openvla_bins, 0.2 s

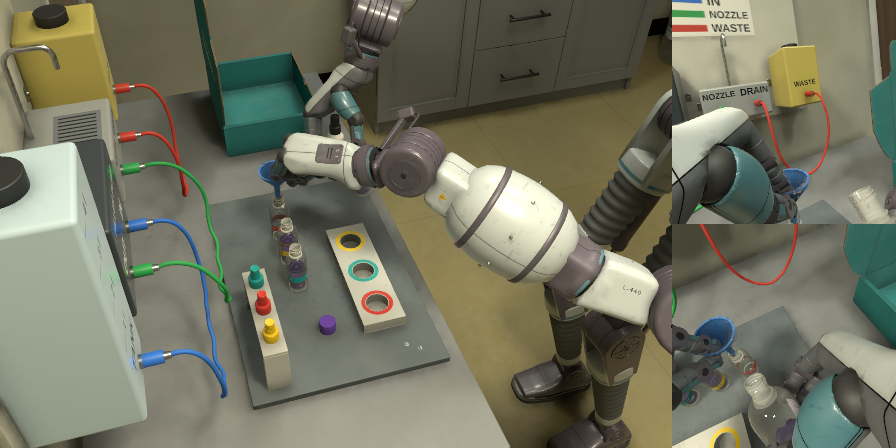R 8 -117 1275, 21 98 2, -81 17 56, 46, tips 22 24 153, 30 90 155, 6 90 155. L -80 -80 1192, -42 29 86, 90 28 34, 0, tips 21 -48 154, 25 -65 155, 9 -55 79. Base. Camera 901, -2 -74 -67

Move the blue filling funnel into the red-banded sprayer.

128 128 128 128 128 128 66 128 128 128 128 128 128 128 128 128 128 132 131 128 128 128 0 128 128 128 128 128 128 128 128 128 128 128 128
